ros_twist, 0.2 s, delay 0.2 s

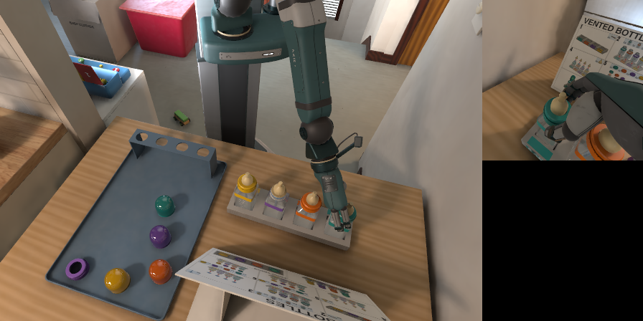R 694 209 126, 13 44 -89, 96 -28 0, 58, tips 15 10 124, 21 84 125, 4 84 125. Base. Camera 1001 -118 812, -59 10 -80, 14 99 2

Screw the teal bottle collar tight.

twist: {linear: {x: 0.000, y: 0.003, z: 0.004}, angular: {x: -0.80, y: 0.07, z: 0.89}}
gripper: {position: 0.058}
thumb: {thumb_x: 0.000, thumb_y: 0.000, thumb_z: 0.000}
index: {index_x: 0.000, index_y: 0.000, index_z: 0.000}
middle: {middle_x: 0.000, middle_y: 0.000, middle_z: 0.000}
cmd_vel: {linear: {x: 0.000, y: 0.000}, angular: {z: 0.00}}
